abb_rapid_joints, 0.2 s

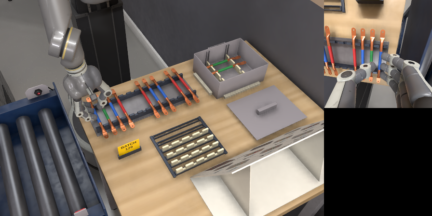R joints 46 42 19 112 -21 37 59, 490 -220 912, 0 13 -99, 0 -99 -13, 11, tips 0 -18 175, 30 17 178, 0 16 178, -30 17 178. Torso joints 863. Base. Camera 1222 -352 1714, -58 30 -75, 47 88 -1
MoveAbsJ [46.3,42.3,18.8,111.7,-21.5,37.2,59.2], vmax, fine, tool0;
g_MoveTo 11.0;
Set_thumb [0.0,-18.1,175.2];
Set_index [30.3,16.8,177.8];
Set_middle [0.0,16.2,177.6];
Set_ring [-30.3,17.0,177.8];
Set_torso [862.8];
Set_base [0.0,0.0,0.0];

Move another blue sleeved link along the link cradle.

MoveAbsJ [46.8,43.5,18.9,111.5,-22.8,35.6,61.4], vmax, fine, tool0;
g_MoveTo 11.2;
Set_thumb [0.0,-18.2,175.2];
Set_index [30.3,16.0,177.7];
Set_middle [0.0,16.3,177.6];
Set_ring [-30.3,16.6,177.4];
Set_base [0.2,0.0,0.0];
